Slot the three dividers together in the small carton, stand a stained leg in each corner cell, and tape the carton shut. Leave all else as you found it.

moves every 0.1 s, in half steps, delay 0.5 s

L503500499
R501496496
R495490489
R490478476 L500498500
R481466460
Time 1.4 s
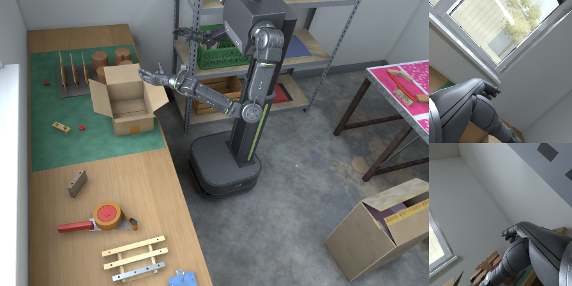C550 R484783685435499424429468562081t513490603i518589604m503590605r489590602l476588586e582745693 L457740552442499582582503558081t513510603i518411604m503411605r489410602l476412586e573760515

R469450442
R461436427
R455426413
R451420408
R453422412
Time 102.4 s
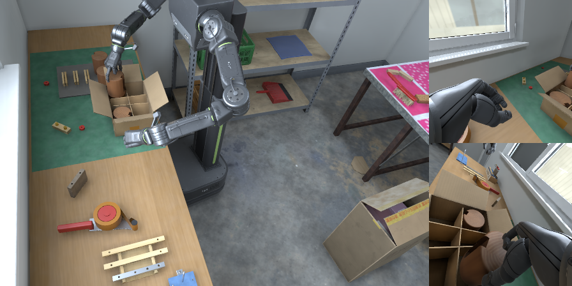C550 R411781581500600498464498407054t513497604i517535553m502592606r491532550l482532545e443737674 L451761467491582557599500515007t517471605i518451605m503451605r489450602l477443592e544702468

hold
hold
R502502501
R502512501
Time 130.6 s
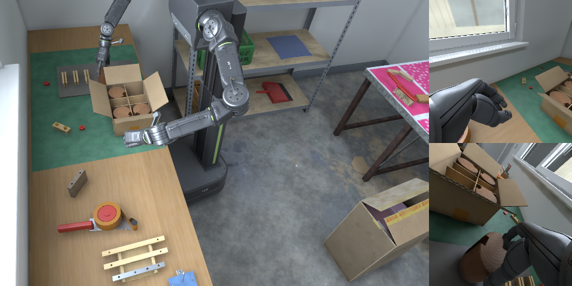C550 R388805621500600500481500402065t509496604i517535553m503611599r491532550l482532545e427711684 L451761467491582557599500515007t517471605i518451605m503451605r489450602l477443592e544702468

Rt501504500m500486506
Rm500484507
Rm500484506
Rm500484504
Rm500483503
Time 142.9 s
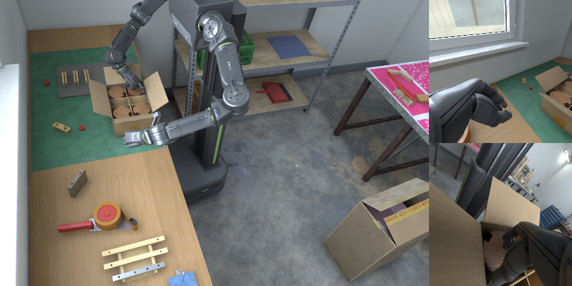C550 R432808588502600500593498463055t512499604i517535553m503598604r491532550l482532545e434740659 L451761467491582557599500515009t516472605i518450605m503451605r489449602l477444592e544702468

R499386504498502499500t500501501e434416530 Lt500519500i500482500m500480500r500481500l501486495
R491378506495508494500t500503501e439408536 L502500508501502503500t500516499i500485499m500481500r500484500
R481382506488516489500e458418539 L503502517500504507500l500492496
R469406506483526486500t500502500 L507502532497508515500
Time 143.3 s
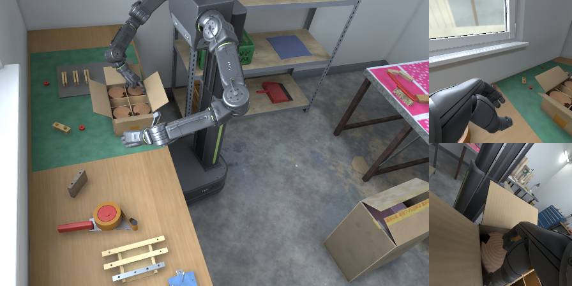C550 R432801588501600499593499463059t510495604i517535553m503598604r491532550l482532545e430736662 L451761467491582557599500515043t513488605i518432606m503434606r489432602l476429592e544702468

R461436504478532483500 L509504547495512521500
R455462505475534480500 L510506563494516530500
R451478505472536481500 L512510574495518535500
R448486505472538481500 L513512580494520540500
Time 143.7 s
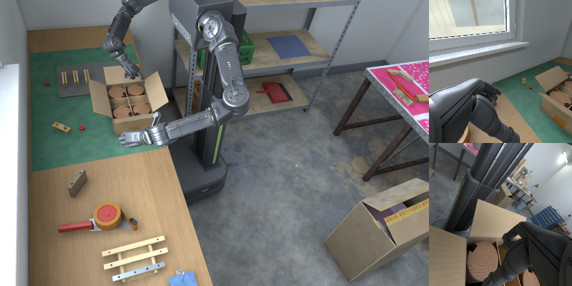C550 R431785588502600498592498461058t510496604i517535553m503598604r491532550l482532545e420723667 L451761468491582557599501515081t513508604i518413605m503413606r489412602l477416588e544702468

R449490504474538482500 L514512582493520542500
R451490505474538482500 L513512584493522542500e530546528
R451490505472538484500 L514512585495522543500e530564538
R451492505472538484500 L514512585495522543500e531580550
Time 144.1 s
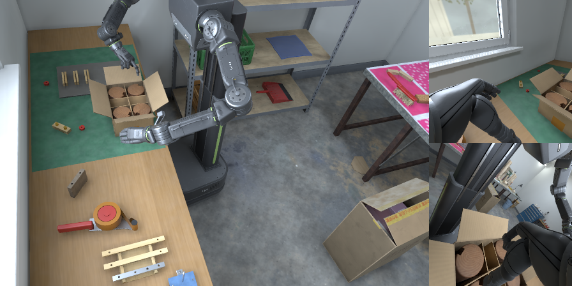C550 R425775589510598486584484448057t510497604i517535553m503598604r491532550l482532545e421717674 L452762475485582556599513508081t513510603i518411604m503410606r489410602l477412586e548703470

R452492503472538484500 L515512583495522543500e530590562
R453492504474538482500 L514514582493520542500e528590568
R453492504474538482500 L515514581493520542500
R453492504474538482500 L514514582493522542500
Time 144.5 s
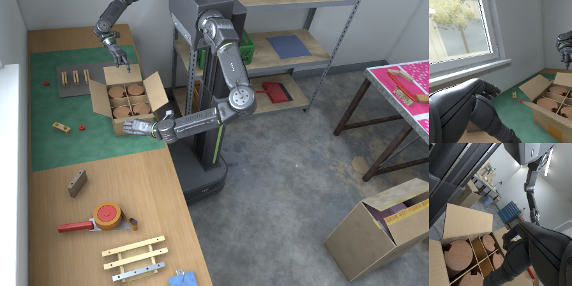C550 R416773588515593467567465434057t510497604i517535553m503598604r491532550l482532545e425717678 L453765489472578556593537494081t513510603i518411604m503410606r489410602l477412586e552709473

R453492504474538482500 L514516582493522542500
R457492507474538482500e538536504 L514526582495522543500
R461492517472538484500e549542507 L513542577494520540500
R473494542472538484500e567540519 L510560560496516531500
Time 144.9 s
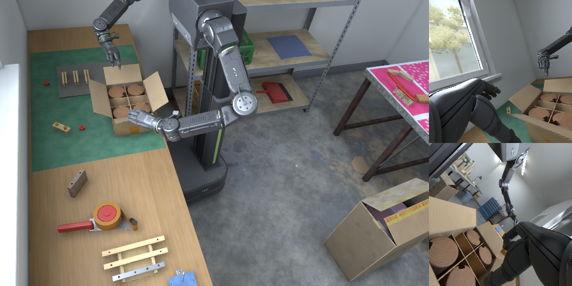C550 R409772588516586452551451429057t510497604i517535553m503598604r491532550l482532545e428718681 L454766501462573557582555484081t513510603i518411604m503410606r489410602l477412586e557722483

R489500570472538484500e586536530 L506570541496510519500
R505510595475536483500e605538534 L504562522
R516526608479532485500e615544523 L504546512499504504500
R520550594484524489500e600554499 L504528505
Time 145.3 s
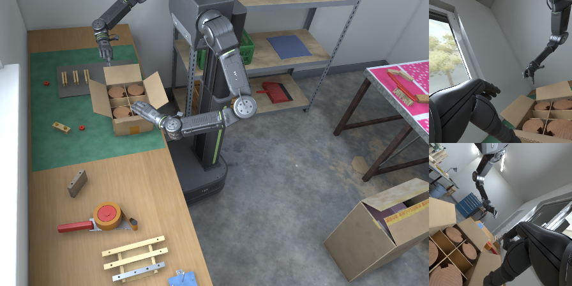C550 R402770588513577438530437429057t510497604i517535553m503598604r491532550l482532545e433723681 L456769514453565560565571473081t513510603i518411604m503410606r489410602l477412586e557733493

R518568568490516493500e571554478
R513566538
R509552516
R504530505
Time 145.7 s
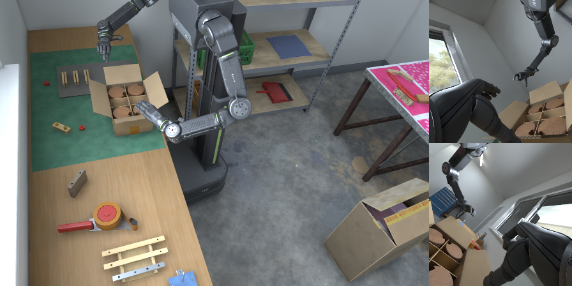C550 R399770601505565424508424435057t510497604i517535553m503598604r491532550l482532545e448729686 L457780520450561561555578468081t513510603i518411604m503410606r489410602l477412586e554740500

hold
hold
hold
R503500499
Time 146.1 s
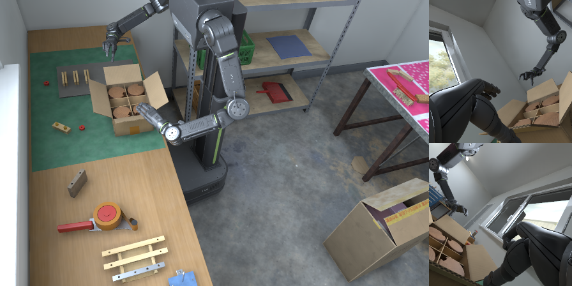C550 R401779609501561421501421439057t510497604i517535553m503598604r491532550l482532545e457736683 L457782521450561562554578468081t513510603i518411604m503410606r489410602l477412586e553741500

hold
hold
hold
hold
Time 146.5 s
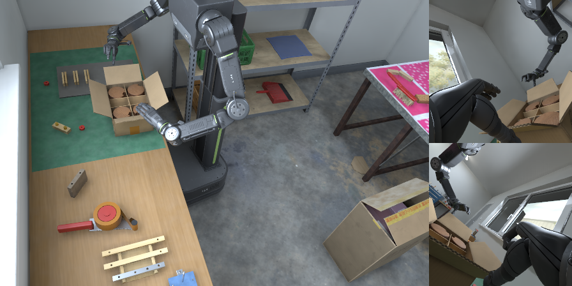C550 R401782609501561421501421439057t510497604i517535553m503598604r491532550l482532545e457737682 L457782521450561562554578468081t513510603i518411604m503410606r489410602l477412586e553741500

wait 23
R503504492t503499500i500496515m500486501r500499520l502496514 L495504507
R502508482t503494499i501506539m500490501r499522548l500506537 L490510515
R502518465t502492499i501533550m500495501r496554550l495538544 L478516529
R502520451i502552536r498554531l492556527 L470518540
R506502441503498499500i500546513l495546505 L470498547497504498500
R512478440506496499500r501515498l498524494 L474476552496508495500
R517458439509496501500i499511497r500508498l500509496e491486513 L478458557493512493500e490488476
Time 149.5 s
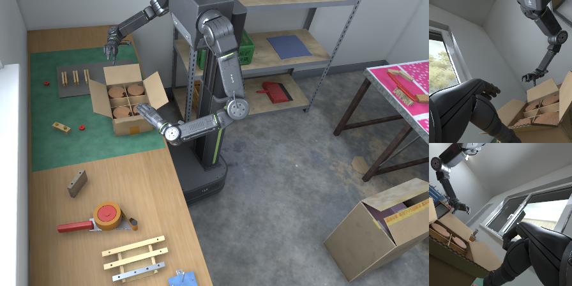C550 R401782608501562421501421439051t512496604i517531570m503588605r491530572l484527562e457738681 L456782521450561562554578468081t513510603i518411604m503410606r489410602l477412586e552742501

R523450438510496500500l500506497 L479452563493512493500e486486471
R526454433510496500500 L477456569492514494500e480488472
R527464429510496500500t501502501r500501500 L476466573493514495500e473496479
R528476424509496501500 L477478576493514495500
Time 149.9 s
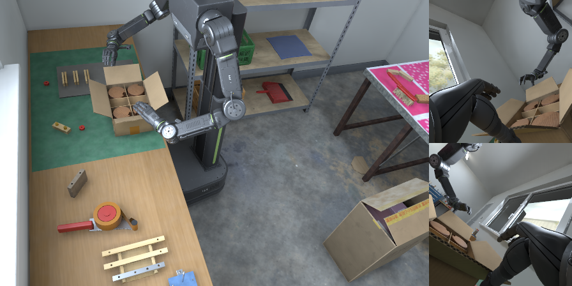C550 R402784600502562422501422438081t512489603i518584606m503590606r489584603l477582589e456740678 L451783528452562562555577466081t512511603i518411604m503410606r489410602l477412586e549744502

R529486423509496501500 L476490578492514494500
R529500423509496501500t502504502 L476504578493514493500t501497501
R530512424511496502500t502505502 L477514579493514493500t501496502
R528524427511496502500 L478526575492514494500
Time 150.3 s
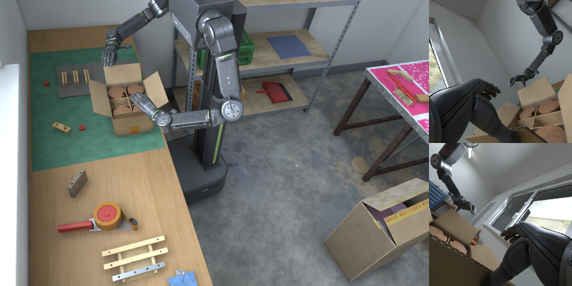C550 R405778591504567425503425434081t512488602i517589604m503590606r489589602l477588586e454738680 L448777537458566562555573460081t512512603i518411604m503410606r489410602l477412586e546742498

R528536432511496502500t502506502 L480536569492514494500t502495502
R523548438510496500500 L483548564492514494500
R523556445510494500500e483522450 L485556557492514494500
R519560455510494500500t502507502 L489560548492514494500t502494502
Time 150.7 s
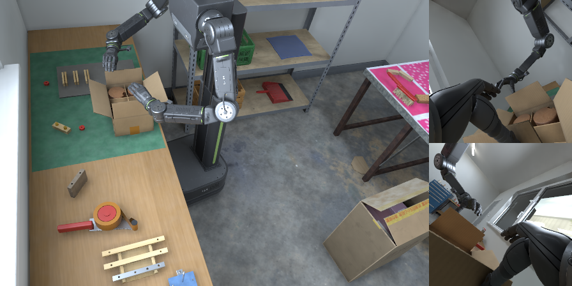C550 R409776579505571429505429430081t512487602i517589604m503590606r489590602l477588586e450739676 L444776549465570562554569453081t512513602i518411604m503410606r489410602l477412586e539744498

R515560464509496501500 L492560536493512495500
R511552476506498502500t502505502 L495552525493510495500t502494502
R507540486506498502500 L498542518e474508514
R506526492506498502500t501501501 Le484504506
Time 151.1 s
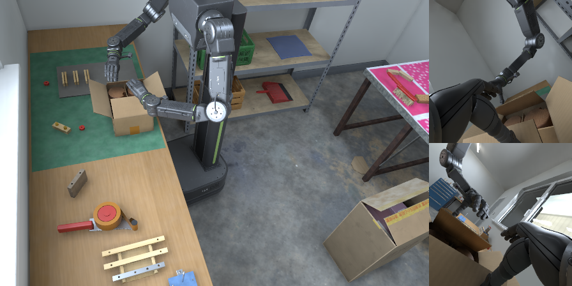C550 R413782569506575434507434426081t512488603i517589604m503590606r489590602l477588586e448743669 L441782560473574562553565445081t512513602i518411604m503410606r489410602l477412586e531747501

R505516493511498502500
R506510492518496502500t501499500 L502506501t501500500
R504508491525494503500 Lt500501500
R506508487534494504500t501498499
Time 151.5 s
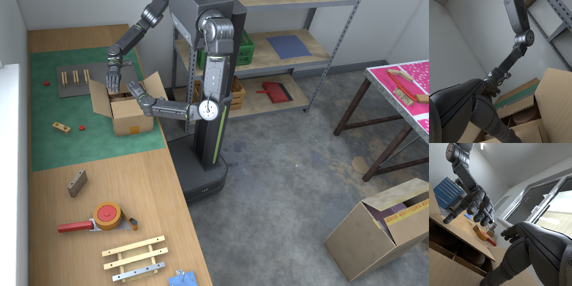C550 R415792563508578438509438422081t513493604i517589604m503590606r489590602l477588586e447746663 L440792565479577560550561439081t513508604i518411604m503410606r489410602l477412586e525749505

R506512487542492507500t501497499 L502500501t500502499
R506512487545492509500 Lt499503499
R505514489546492510500t500496499e426458473 Lt499504499
R507516490546492510500e436466466 Lt499505499
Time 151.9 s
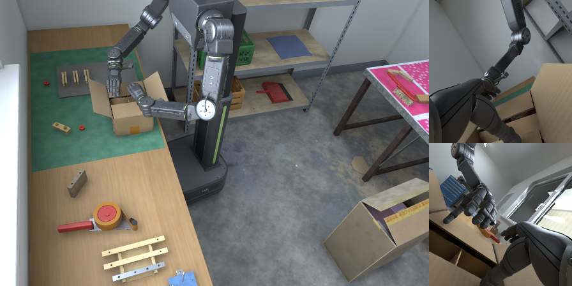C550 R415795562508583445511445418081t513493604i517589604m503590606r489590602l477588586e443744663 L440794566480578560550561438081t514507604i518411604m503410606r489410602l477412586e525749505

R506516492546492510500t500496499 Lt499505498
R506516492544492511500t499496499 Lt499506498
R505514493539494510500
R503512495530496509500 Lt499506498
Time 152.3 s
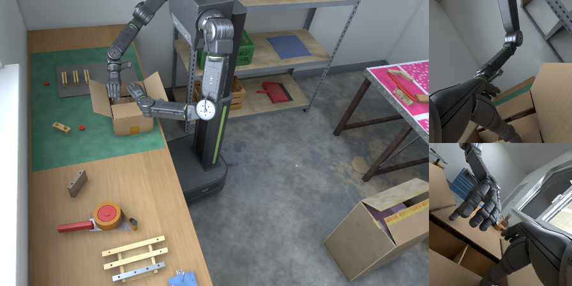C550 R416797561507594466517466408081t514492604i517589604m503590606r489590602l477588586e432738661 L440794566480578560550561438081t514507604i518411604m503410606r489410602l477412586e525749505

R501508498521498505500t500497499 Lt499505498
R501504498512498503500
Rt499498499 Lt499504498
R502500501t499500500
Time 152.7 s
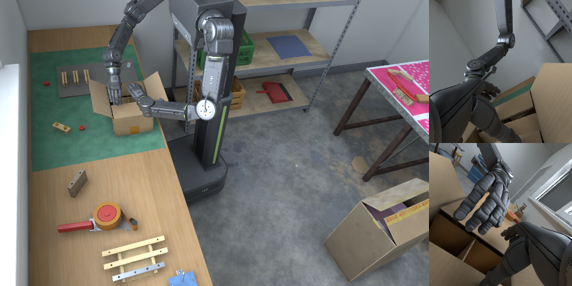C550 R417800560503600490523490403081t513489603i517589604m503590606r489590602l477588586e425735654 L440794566480578560550561439081t513509604i518411604m503410606r489410602l477412586e525749505

Lt499503499
Rt499501500
Rt499501500
Rt499501500 Lt499501500
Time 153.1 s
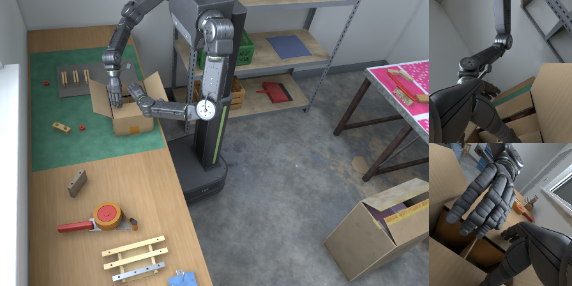C550 R417801560500600500524500403081t513487603i517589604m503590606r489590602l477588586e424735651 L440794566480578560550561439081t513511603i518411604m503410606r489410602l477412586e525749505

L504492498499502502500
R502502501498500499500t499502500 L506482492
Rt499503501 L509460480t499500500
L514440466500502500500t500498501
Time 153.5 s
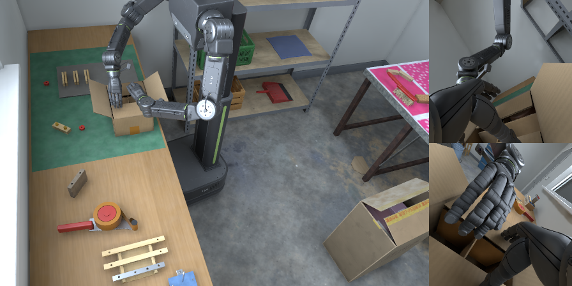C550 R417801560500600500524500403081t513488603i517589604m503590606r489590602l477588586e424735651 L440794566480578560550561438081t513512603i518411604m503410606r489410602l477412586e525749505

Rt499504501 L522418454502502501500t501498501
Rt499505501 L536412444503500502500t501498501
Rt499505501 L566434443508496510500
Rt499505501 L597470448513494516500
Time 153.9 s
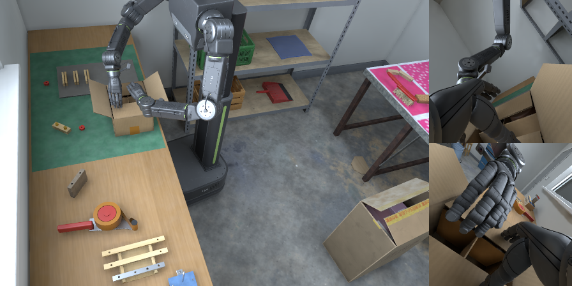C550 R417801560500600500524500403081t513488602i517589604m503590605r489590602l477588586e424735651 L440792565480578559550560438081t512513602i518411604m503410606r489410602l477412586e525748503

Rt500505501 L622504453519492522500
Rm500499499 L634524456521490526500
L639536460522488527500e623478543
Rm501499500 L632540467521488526500e605480545
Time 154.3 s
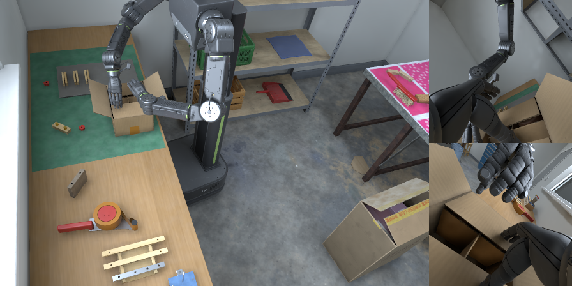C550 R417801560501600500524499403081t513490603i517589604m503590605r489590602l477588586e424735651 L445779557478577560549562439081t512511603i518411604m503410606r489410602l477412586e532743495

L593536499517490521500
Rt500500499 L549530534511494515500
L506518562
Rt501500500 L477504569
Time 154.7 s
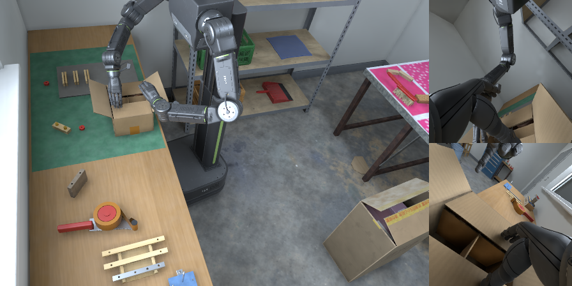C550 R417801560500600500524500403081t512493604i517589604m503590605r489590602l477588586e424735651 L461780550468569565544572446081t512511603i518411604m503410606r489410602l477412586e553740499

Rt501501501m501499501 L459478549498506499500
L450452524495510497500
L438440499493514495500
Rt501501500 L429442487492514497500e433498446
